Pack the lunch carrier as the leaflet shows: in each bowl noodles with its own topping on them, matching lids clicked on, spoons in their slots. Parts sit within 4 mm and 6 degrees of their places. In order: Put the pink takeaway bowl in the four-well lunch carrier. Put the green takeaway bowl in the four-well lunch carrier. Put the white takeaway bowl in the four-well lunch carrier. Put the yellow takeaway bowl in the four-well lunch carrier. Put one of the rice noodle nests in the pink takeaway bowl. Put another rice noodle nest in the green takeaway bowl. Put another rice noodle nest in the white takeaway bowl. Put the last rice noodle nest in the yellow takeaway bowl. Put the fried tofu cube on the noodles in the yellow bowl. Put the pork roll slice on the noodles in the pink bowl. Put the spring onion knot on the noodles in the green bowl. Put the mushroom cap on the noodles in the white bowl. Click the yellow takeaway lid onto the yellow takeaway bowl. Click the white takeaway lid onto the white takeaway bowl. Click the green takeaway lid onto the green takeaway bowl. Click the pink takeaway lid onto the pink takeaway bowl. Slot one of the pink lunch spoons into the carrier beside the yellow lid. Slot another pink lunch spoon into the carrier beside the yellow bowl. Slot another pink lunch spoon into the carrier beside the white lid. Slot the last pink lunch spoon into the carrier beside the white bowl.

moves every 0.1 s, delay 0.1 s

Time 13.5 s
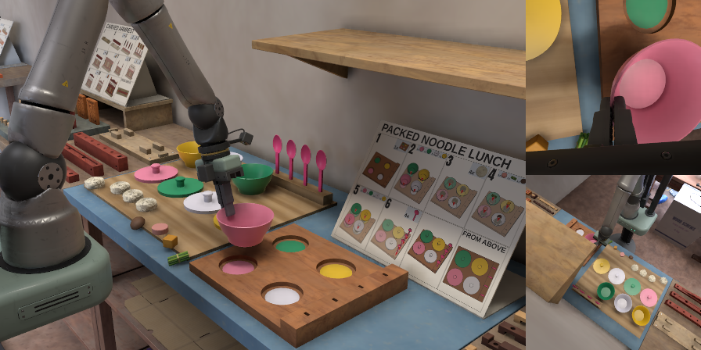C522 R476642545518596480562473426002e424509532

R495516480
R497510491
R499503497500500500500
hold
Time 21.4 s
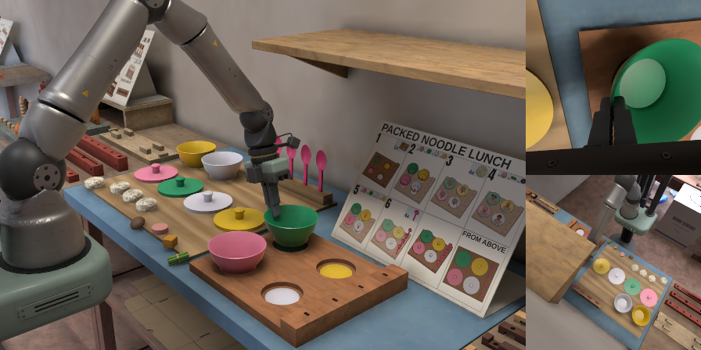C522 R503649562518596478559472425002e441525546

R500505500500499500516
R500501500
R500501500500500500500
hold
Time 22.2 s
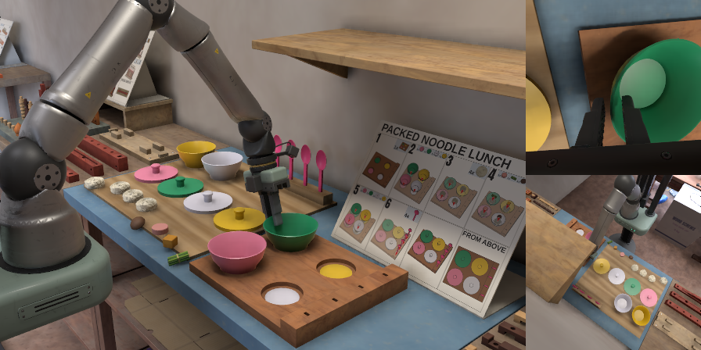C522 R502650563518596477560471425018e441525546

R491474514
R487475523501500501504
R481483535503500503500
R477493544505500505500
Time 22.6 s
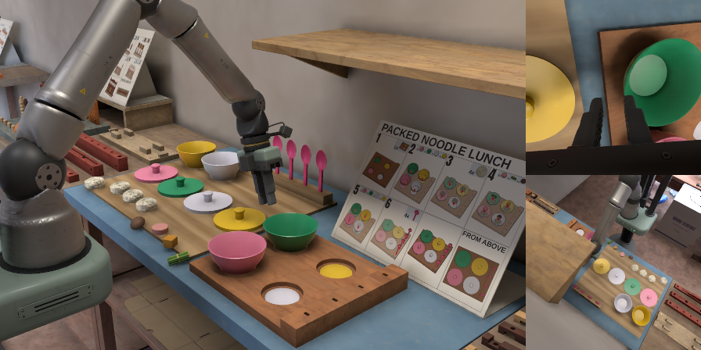C522 R496640573517597480560474425022e435521545

R475501549507500506500
R475504550509500507500
R476506550509500507500
R477506550509500507500
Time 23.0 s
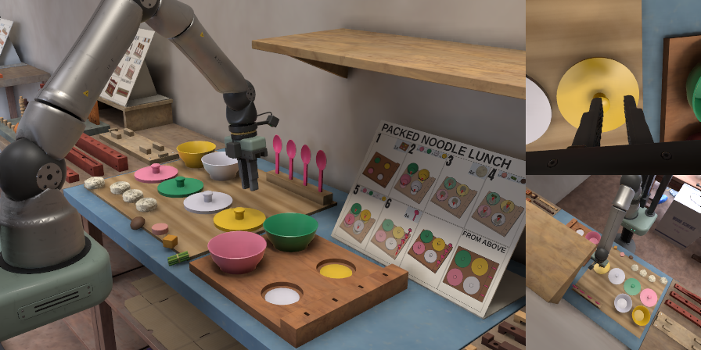C522 R486641595507599491562489422022e436524549

R478504551510500508500
R481501552510500508500
R485499553509500507500
R488496554509500507500
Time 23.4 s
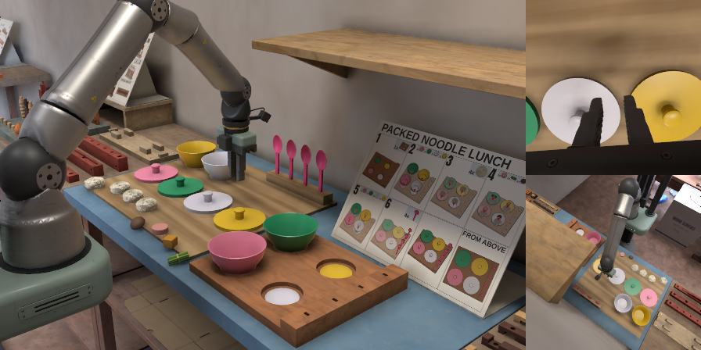C522 R477642618496600505562507422022e439530554

R493494554510500507500
R498493554509500507500
R502495553508500506500
R503499549506500504500
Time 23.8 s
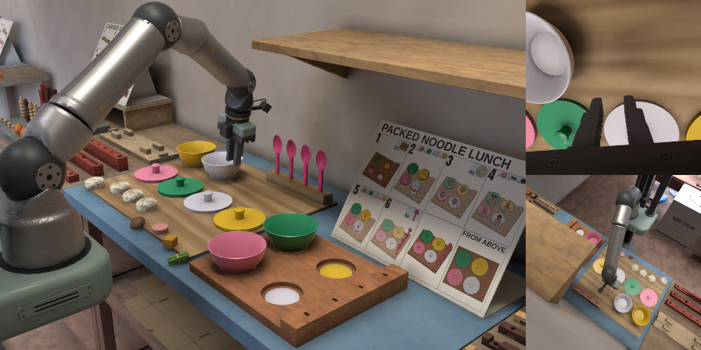C522 R475639645485597519561524424022e444542561

R501505536504501502500
R498509523502500501500
R498507511
hold
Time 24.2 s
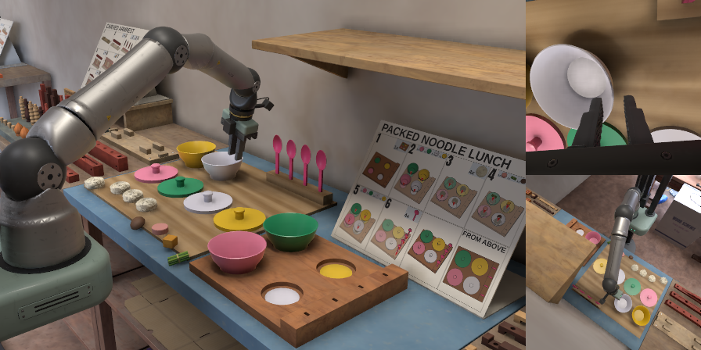C522 R475642653483596521560527425022e445553567

hold
hold
R498511502500501501500
R497521505
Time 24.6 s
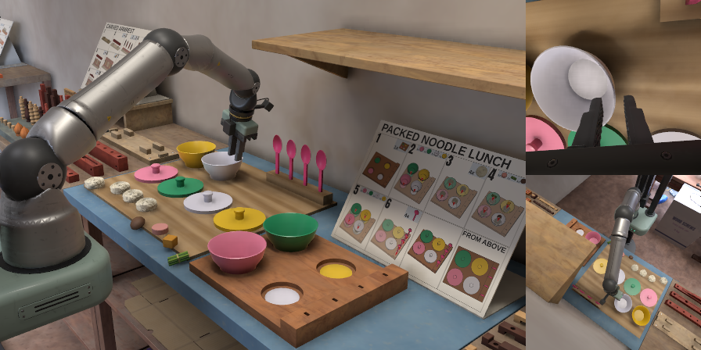C522 R475644654483596521560527425022e445554567

R496524506
R497519505
R498511502
hold
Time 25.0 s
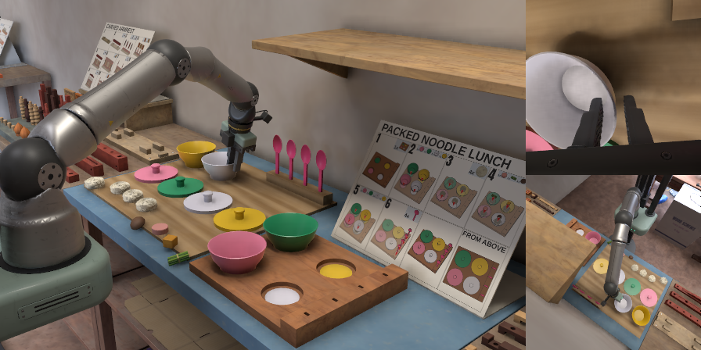C522 R473652656483596521560527424022e446559570

hold
R500500500500500500478
R500500500
hold
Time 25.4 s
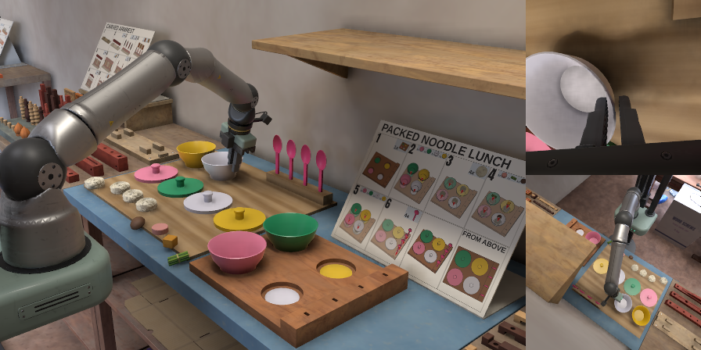C522 R473652656483596521560527424004e446559570

hold
hold
hold
R500490498
R499480493
